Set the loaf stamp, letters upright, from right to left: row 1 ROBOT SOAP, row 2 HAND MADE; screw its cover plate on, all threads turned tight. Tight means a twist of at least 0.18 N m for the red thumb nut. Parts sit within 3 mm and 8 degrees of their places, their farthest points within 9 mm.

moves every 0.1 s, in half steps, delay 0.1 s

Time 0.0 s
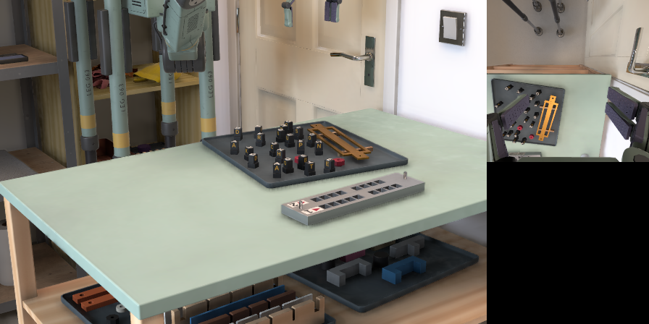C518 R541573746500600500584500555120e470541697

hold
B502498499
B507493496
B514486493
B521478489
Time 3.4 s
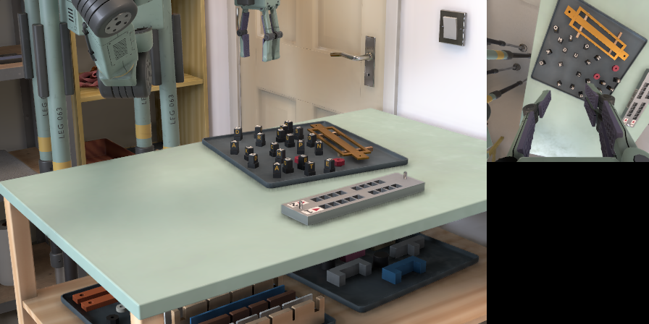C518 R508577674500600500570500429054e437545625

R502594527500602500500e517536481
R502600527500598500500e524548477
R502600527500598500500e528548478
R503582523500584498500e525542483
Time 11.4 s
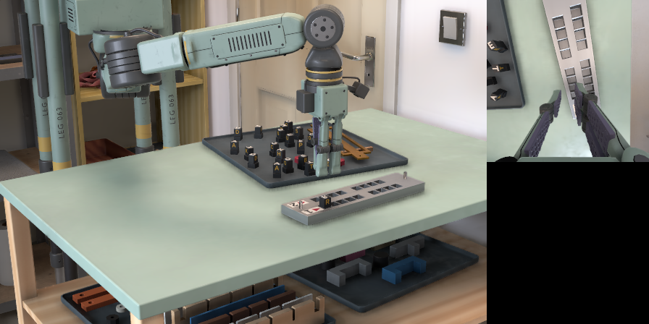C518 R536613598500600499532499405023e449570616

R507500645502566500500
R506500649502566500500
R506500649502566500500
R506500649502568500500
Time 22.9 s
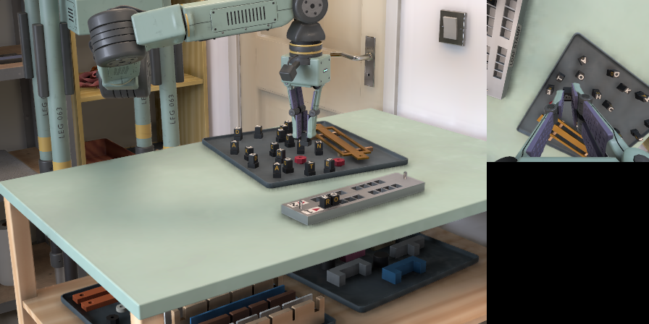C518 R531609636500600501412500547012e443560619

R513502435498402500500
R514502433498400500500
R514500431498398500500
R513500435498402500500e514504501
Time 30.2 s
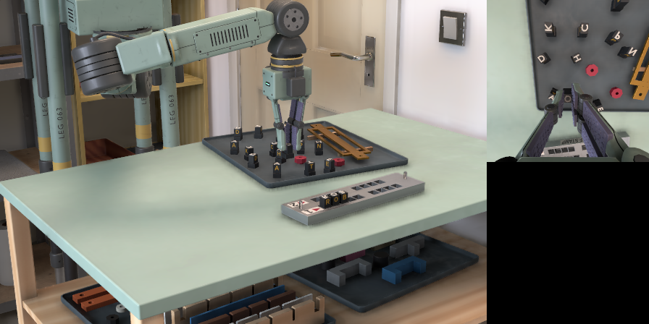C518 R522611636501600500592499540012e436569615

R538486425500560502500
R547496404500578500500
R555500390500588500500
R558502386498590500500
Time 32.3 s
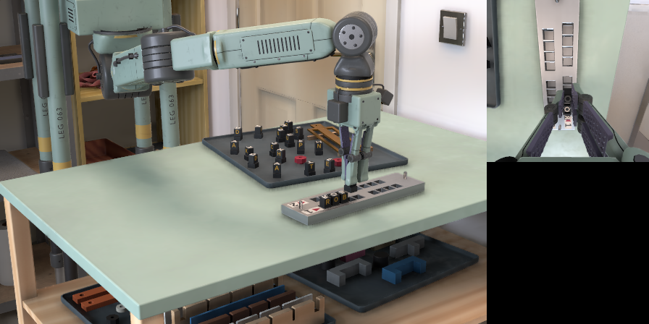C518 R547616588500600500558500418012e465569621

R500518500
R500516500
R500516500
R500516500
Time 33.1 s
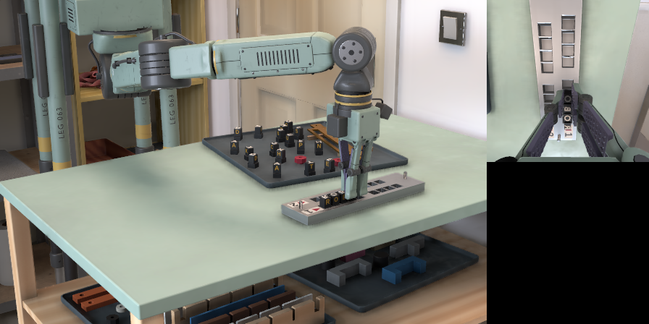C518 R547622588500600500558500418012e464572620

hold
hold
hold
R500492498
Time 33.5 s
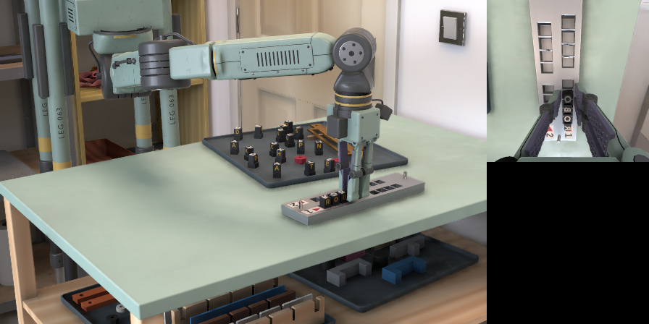C518 R547622588500600500558500418023e464572620

R500480498
R499466506500502500500
R496456516
R490462535502504500500
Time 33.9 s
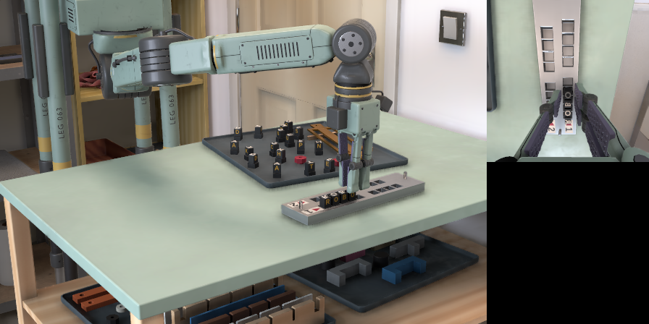C518 R547617588500600500557500418023e464570621

R480476557500506500500
R473492582500510500500
R466498601502512500500
R464500609502512500500
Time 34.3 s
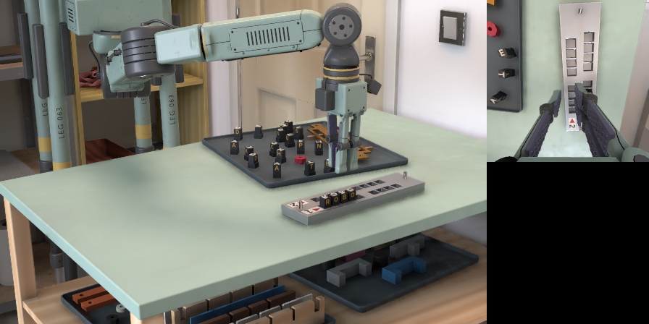C518 R543613602500600500552500415023e456566619

R463504613502512500500
R468508601502512500500
R472512586502510500500
R479514563502508500500
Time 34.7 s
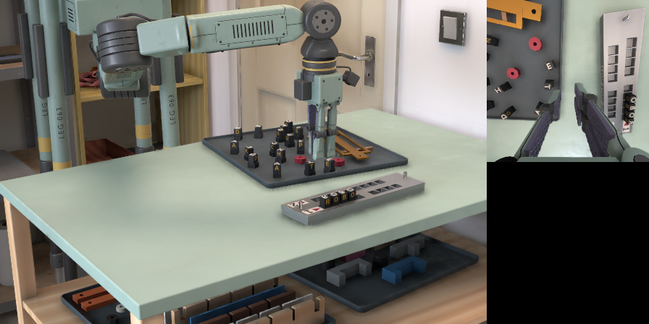C518 R535614623500600499545499411023e446563618

R486510542502506500500
R493506523
hold
hold
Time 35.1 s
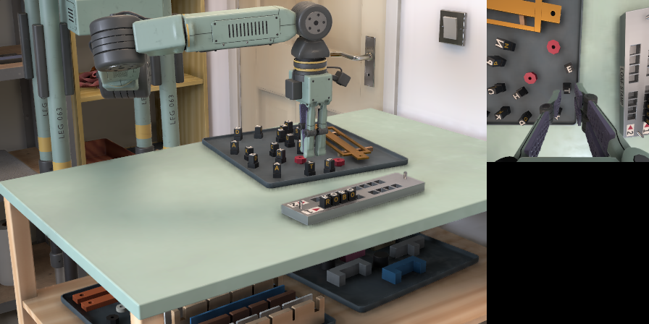C518 R532616631500600500542500409023e443562618

hold
hold
R502518500
R502534500
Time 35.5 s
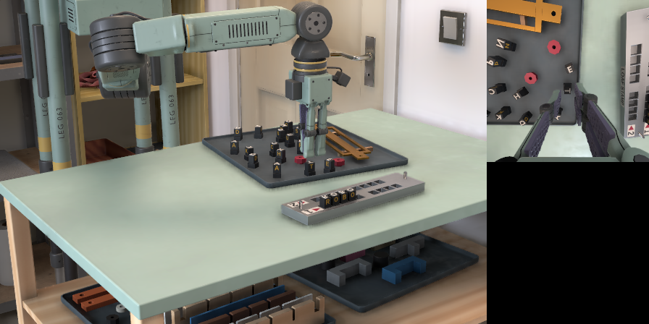C518 R532617631500600500542500409023e443562618

R500536500
R500524502500500500486
R500512500
R500508500
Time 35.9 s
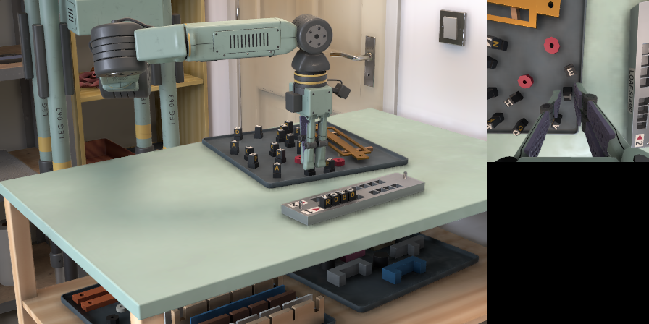C518 R532623631500600500542500409017e443565617

hold
R500502500500500500495
hold
hold
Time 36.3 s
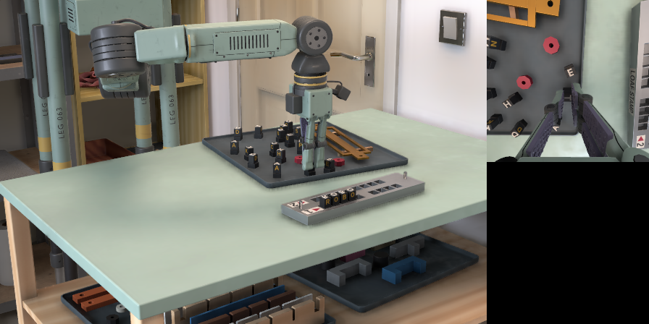C518 R532623631500600500542500409012e443565617

hold
hold
R500486500
R500468500
R501444496
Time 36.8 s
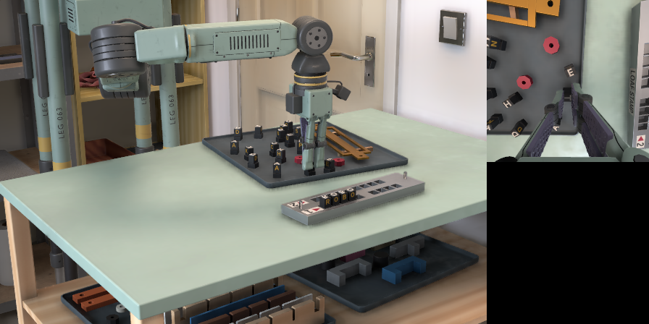C518 R532622631500600500542500409012e443564617

R504436491500498500500
R513448472500496500500
R523468448500494502500
R536486418500490502500
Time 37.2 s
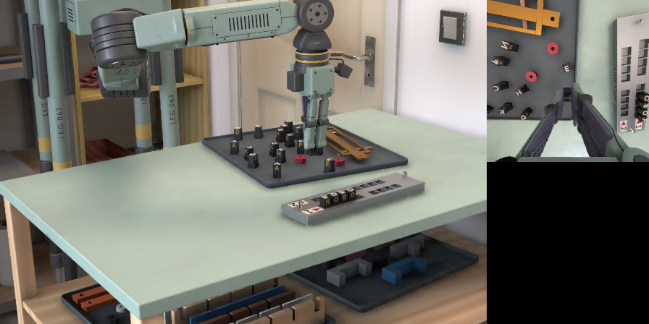C518 R533611629500600500543500410012e444560619

R545496397500486500500
R549504386500486500500
R550506384498486500500
R542512401496488499500
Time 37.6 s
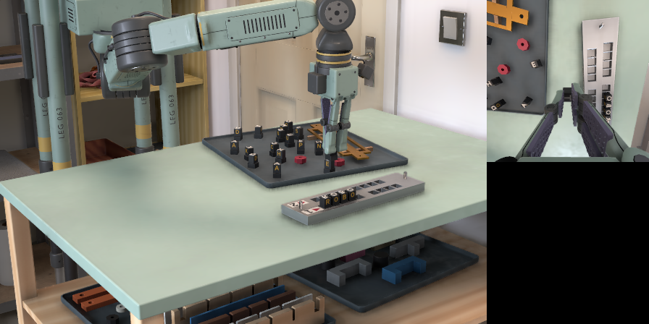C518 R542609609499600502551502414012e455563620

R533516419497490497500
R525516446
R516512465498496500500
R508506483
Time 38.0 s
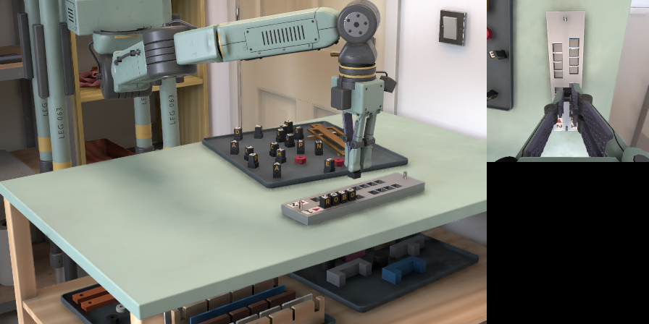C518 R550611592500600502556501417012e467567623

hold
R500500500
hold
R500502500
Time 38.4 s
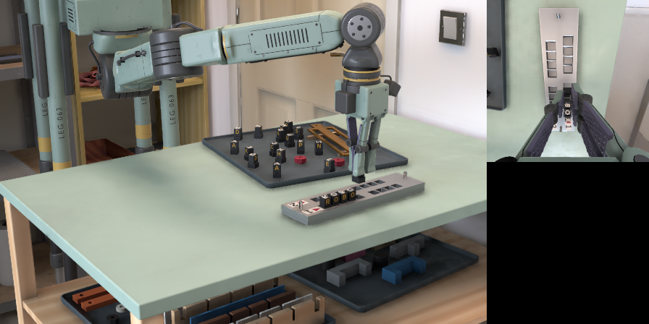C518 R551612590500600501557501418012e469568623

R500512500
R500524500
R500530500
R500530500
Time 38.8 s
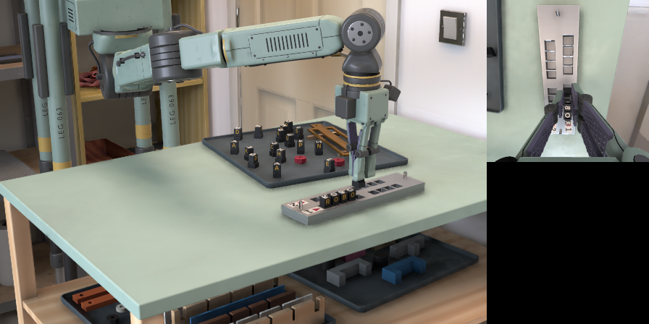C518 R551615590500600501557501418012e469569623

R500524500
R500520500
R500516500
R500516500
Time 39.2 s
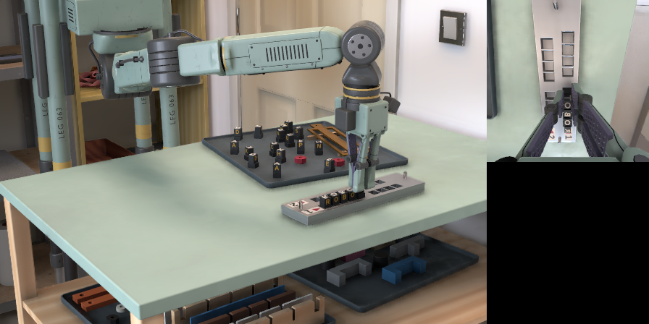C518 R551621590500600501557501418012e467572622

R500510500
R500506500
hold
hold
R500502500500500500511
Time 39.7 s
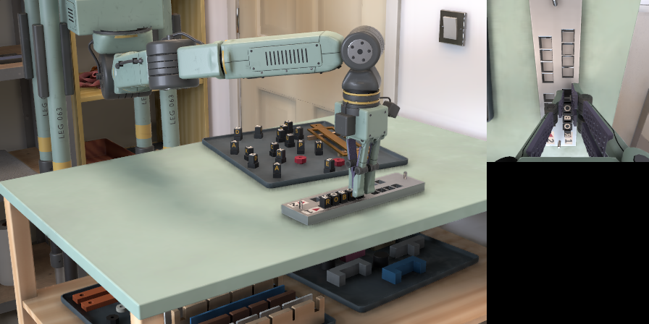C518 R551622590500600501557501418012e467572621

hold
hold
hold
R500492500
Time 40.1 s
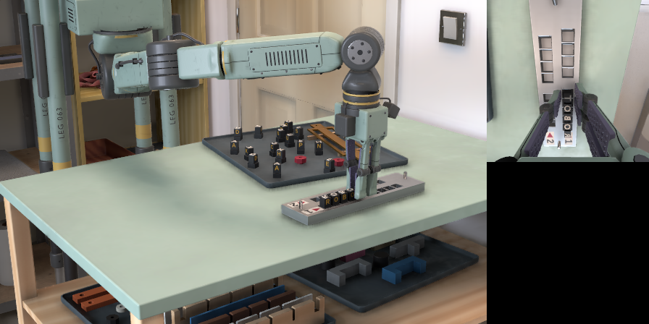C518 R551622590500600501557501418023e467573621

R500480500
R499466506500498500500
R496456516500492500500
R493460537500482500500
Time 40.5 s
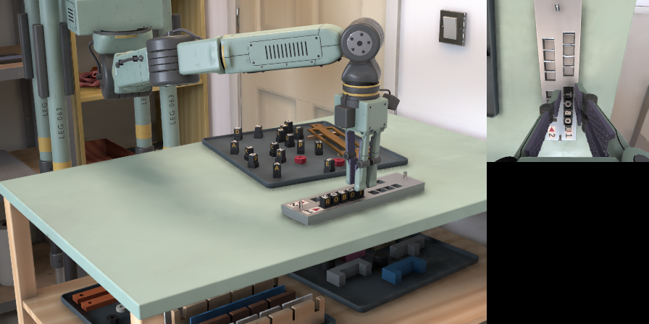C518 R551617591500600501558501419023e467571622

R489476565500470500500
R484492595500456500500
R478500618500446500500
R478500628500442500500
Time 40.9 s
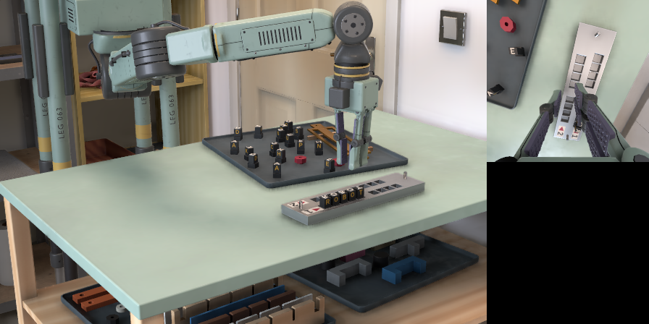C518 R548613606500600500577500436023e461567620

R477500634502438500500
R478500630502438500500
R477500632502438500500
R477500632501440502500
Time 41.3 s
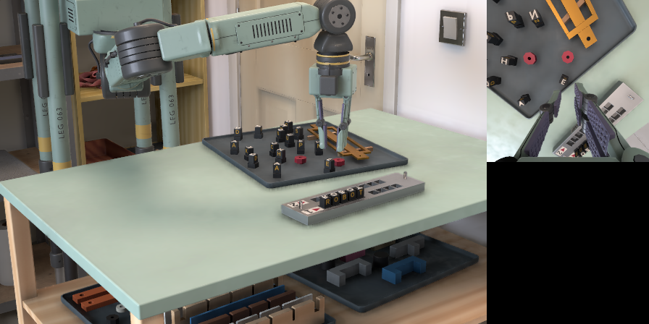C518 R542613634501600499597499475023e454566619

R479502635501440502500
R479504635504438501500
R477506634504438501500
R477508632502438500500
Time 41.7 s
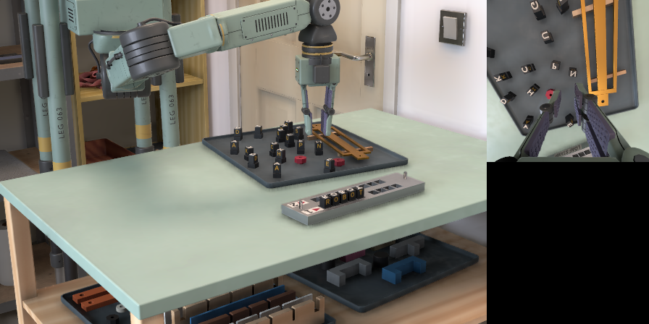C518 R537613661500600500598500518023e457566620

R479510633502438500500
R480510621502444500500
R484508601502454500500
R488506575502466500500
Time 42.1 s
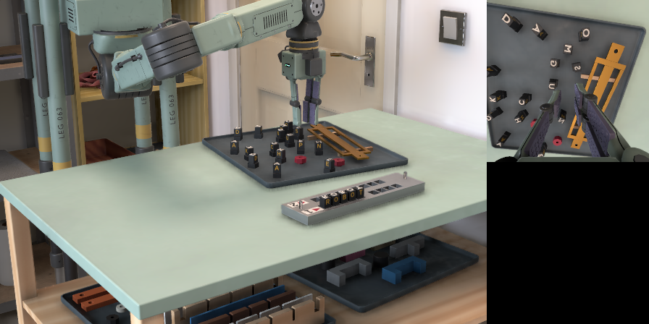C518 R532615687500600500583500556023e467566623

R493504548502478500500
R496502526502488500500
hold
R499500504
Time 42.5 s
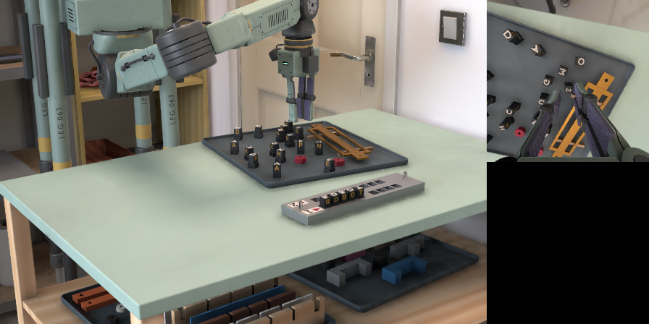C518 R531616696500600500574500568023e474567626

hold
R500500500
R500510500
R500526500
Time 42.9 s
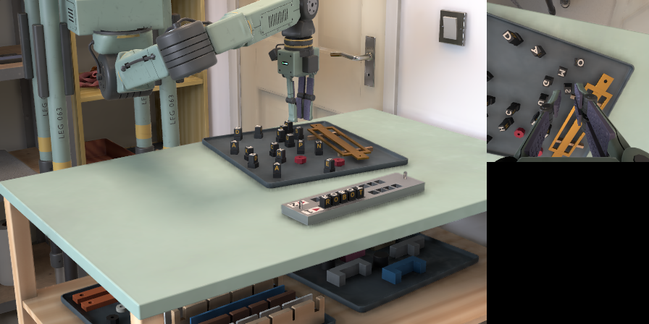C518 R531616696500600501574499567023e474567626

R500534500
R502528500
R500518500500500500486
R500510500
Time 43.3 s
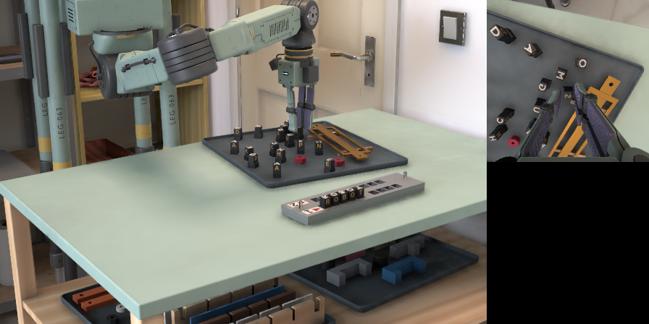C518 R531622696500600501574500567023e474569626

hold
R500502500
hold
hold
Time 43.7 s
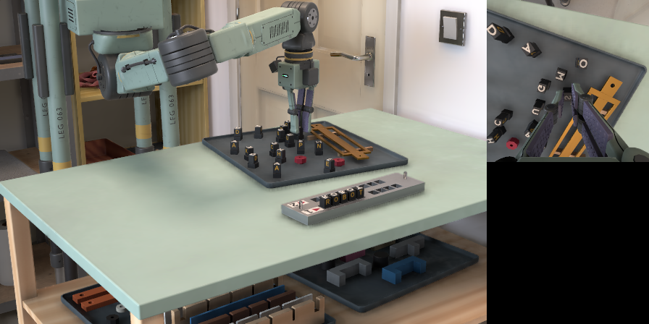C518 R531623696500600500574500567012e474570625

R500500500500500500496
hold
hold
R500486500
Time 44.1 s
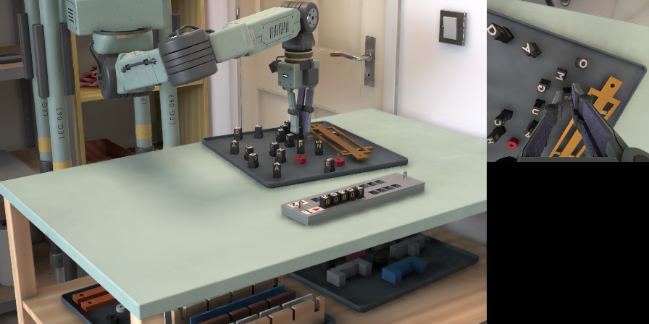C518 R531623696500600501574500567012e474570625

R500468500
R501446496500502500500
R502436490500506500500
R510446467500516500500
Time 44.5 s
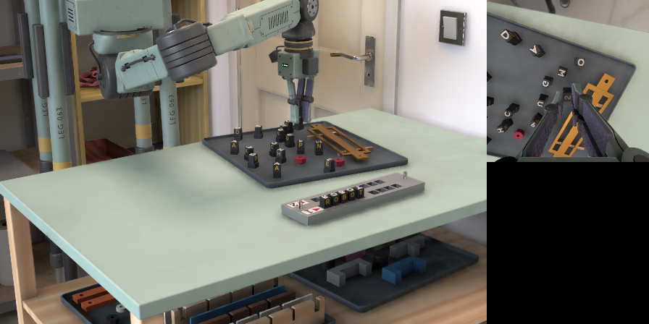C518 R531615695500600501575499567012e474567626

R516468442500528502500
R523488411500542502500
R530496388500554500500
R533500370498562500500
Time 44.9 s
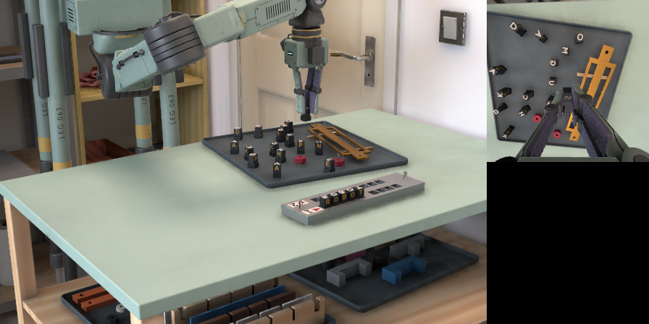C518 R535609681499600501588500547012e468564625

R534500366498564500500
R535500369498564500500
R535500369498564500500
R536502365498566500500
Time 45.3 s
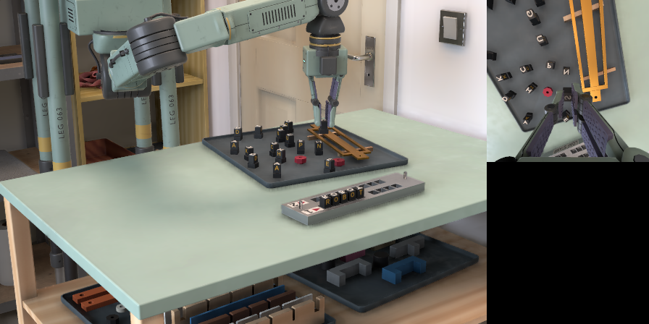C518 R542609654499600501600501504012e460564621

R534504364498566500500
R535504367498564500500
R535506367496564499500
R534510372496562499500
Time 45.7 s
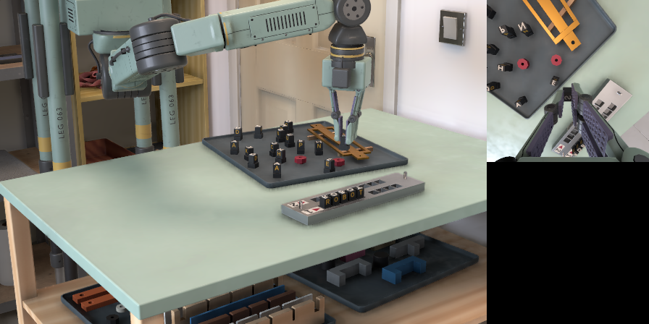C518 R551610623499600501588501453012e462564622

R533512376498560500500
R530512392498552500500
R524510417496540499500
R518504443496528499500
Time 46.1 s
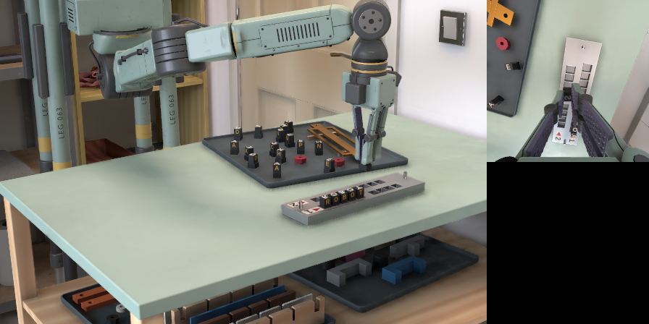C518 R556612602499600502567502425012e470567624

R514502466498518500500
R508502485498508500500
hold
hold
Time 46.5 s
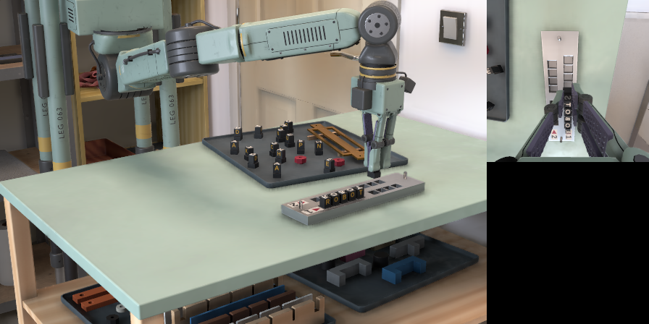C518 R558612596500600500558501418012e476568627

R502500500
hold
R500504500
R500514500
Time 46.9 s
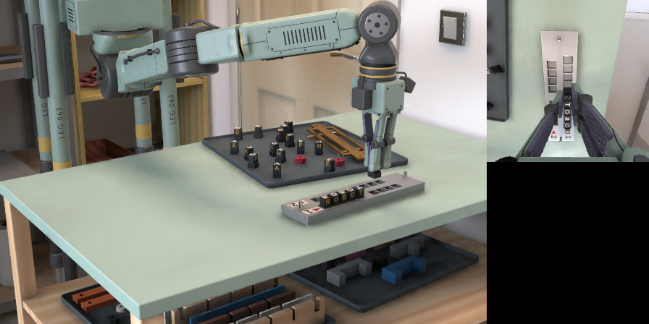C518 R559612596500600500558500418012e476568627

R502524500
R502530500
R500530500
R500524500
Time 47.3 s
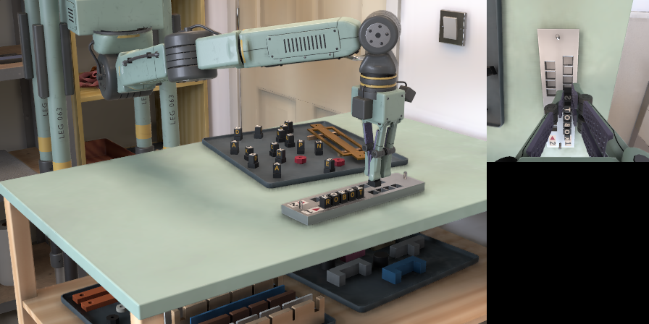C518 R559617596500600500558501418012e475570626

R500520500
R500516500
R500516500
R500512500
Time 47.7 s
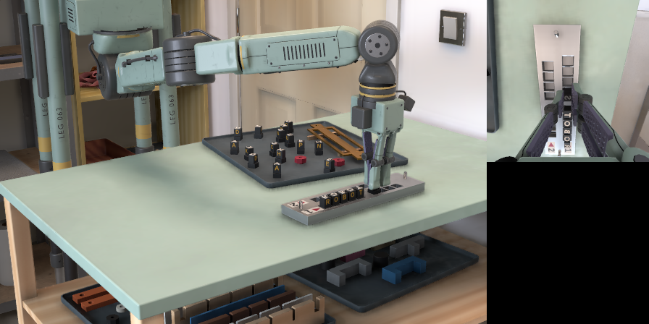C518 R559621596500600500558500418012e475572625

R500506500
hold
hold
R500502500500500500511
hold
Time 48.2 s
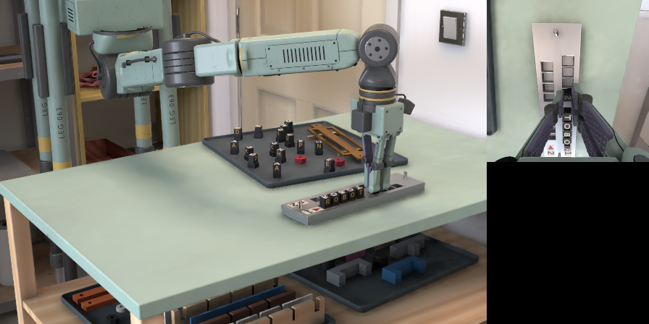C518 R559622596500600500558500418012e474572625

hold
hold
R500492500
R500480498
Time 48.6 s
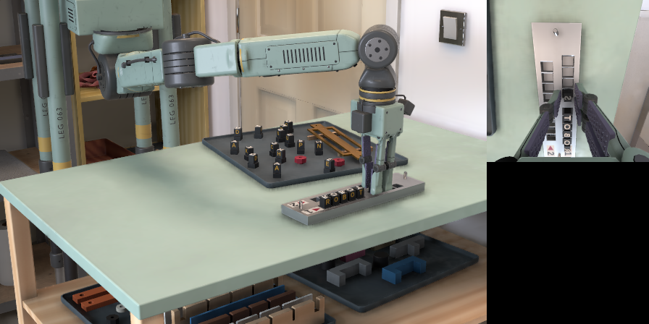C518 R559622596500600500558500418023e474572625

R499466504500498500500
R496456516500494500500
R491460539500486500500
R483476564500476500500
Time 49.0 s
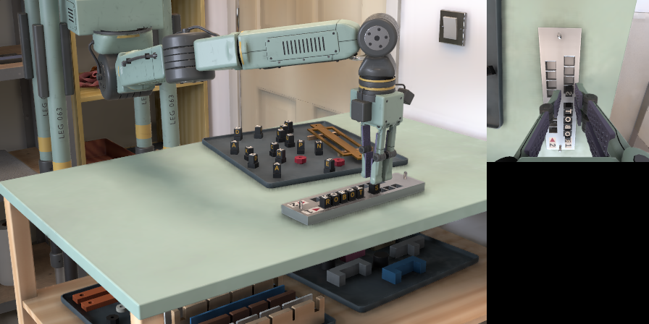C518 R558615598500600500560500420023e473568625

R475492589500464500500
R470498610502454500500
R467498624502450500500
R464500627502448500500
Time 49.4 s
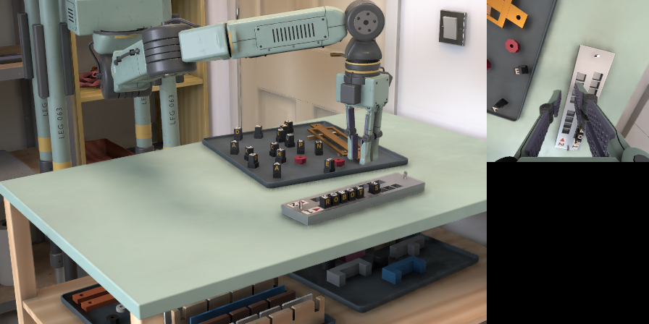C518 R554613614500600500577500436023e464566622

R464502629502448500500
R466500628502448500500
R466500628502448500500
R466500628501448502500
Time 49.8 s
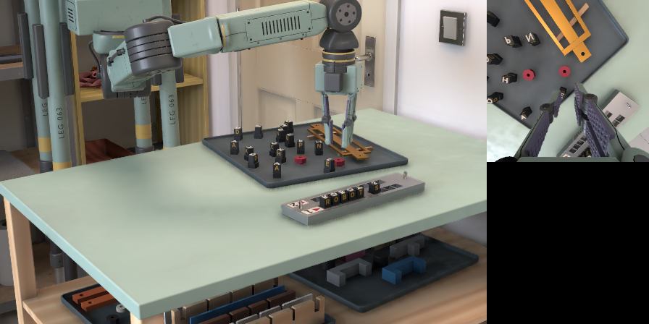C518 R546613640501600499595499468023e458564620

R465502630501448502500
R465504631502446500500
R465506631502446500500
R465508630502448500500
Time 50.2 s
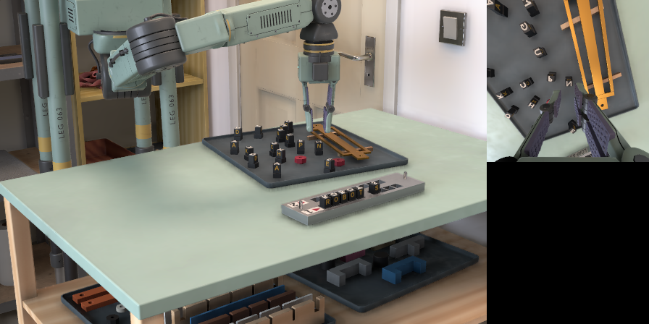C518 R537613670501600499599500510023e462564622

R466508628502448500500
R466508626501448502500
R470508612501454502500
R476506595502462500500
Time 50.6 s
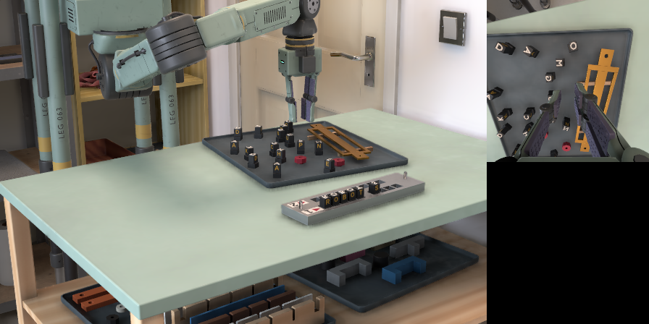C518 R530615693500600499591500542023e471563626

R481506572504472501500
R487504546502482500500
R492502525502490500500
R498500510
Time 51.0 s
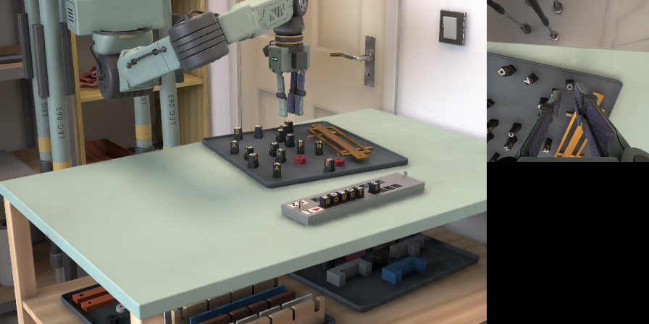C518 R525616709500600500579500561023e480563632

hold
hold
hold
R502518499500498500500
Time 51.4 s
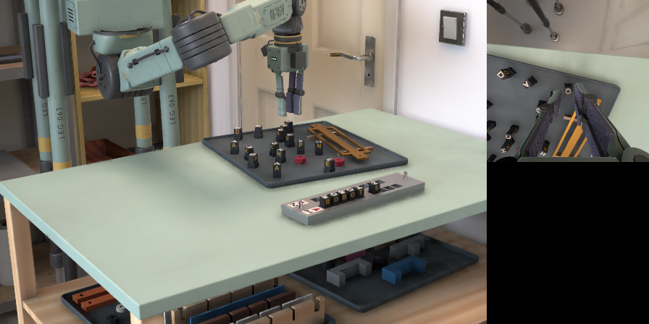C518 R525616710500600500579500561023e480563632

R502534500500496500500
R502534500
R500522500500498500486
R500512500
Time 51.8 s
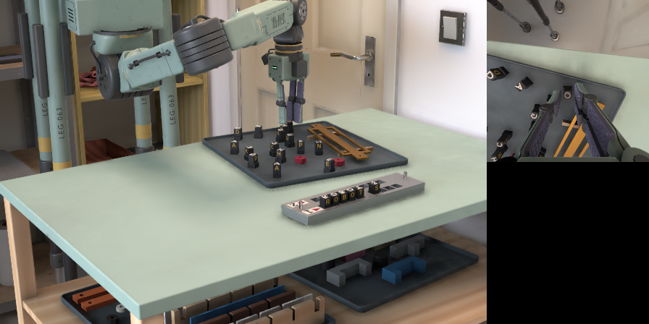C518 R526622710500600500578500563023e481566631

R500508500
hold
hold
R500502500500500500495
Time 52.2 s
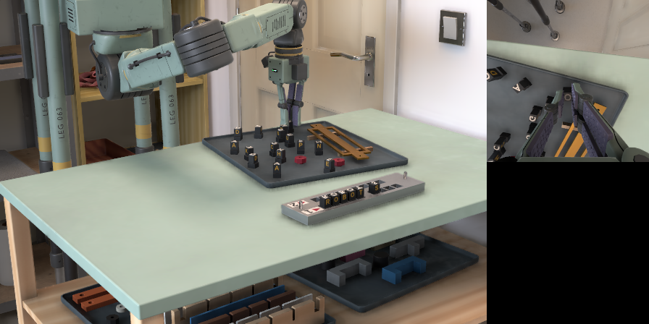C518 R526623710500600500577500563012e481567631

hold
R500502500500500500504
hold
hold
